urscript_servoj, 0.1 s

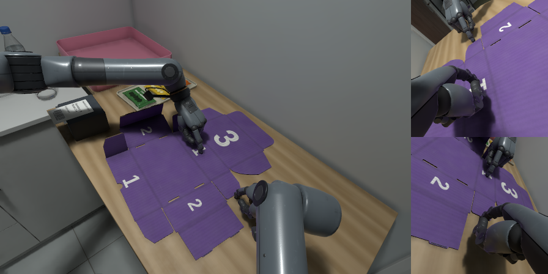R joints 26 53 -31 102 75 -64 -30, 562 -211 12, -1 -4 -100, 46 89 -4, 0, tips 36 77 95, 30 110 121, 6 40 65, -13 38 59. L joints 53 38 -49 74 92 -67 -55, 627 95 13, 1 1 -100, -6 100 1, 0, tips 35 -77 94, 30 -110 120, 6 -40 65, -13 -37 59. Torso joints 651. Base. Camera 258 -290 551, 54 46 -70, 70 -71 8
servoj([0.4464, 0.9287, -0.5395, 1.7858, 1.3103, -1.1188, -0.5264]) # right
rq_move(255) # right
set_thumb([0.036, 0.077, 0.095]) # right
set_index([0.030, 0.110, 0.121]) # right
set_middle([0.006, 0.040, 0.065]) # right
set_ring([-0.013, 0.038, 0.059]) # right
servoj([0.9223, 0.6589, -0.8630, 1.2840, 1.6021, -1.1720, -0.9637]) # left
rq_move(255) # left
set_thumb([0.035, -0.077, 0.094]) # left
set_index([0.030, -0.110, 0.120]) # left
set_middle([0.006, -0.040, 0.065]) # left
set_ring([-0.013, -0.037, 0.059]) # left
set_torso([0.651])
set_base([0.000, 0.000, 0.0000])

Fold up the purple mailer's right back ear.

servoj([0.4640, 0.9078, -0.5654, 1.7717, 1.2809, -1.1193, -0.5099]) # right
rq_move(254) # right
set_index([0.029, 0.109, 0.121]) # right
servoj([0.9310, 0.6446, -0.8891, 1.2643, 1.5762, -1.1739, -0.9547]) # left
set_index([0.029, -0.105, 0.122]) # left
set_ring([-0.013, -0.038, 0.059]) # left
set_torso([0.650])
set_base([0.000, 0.000, -0.0008])
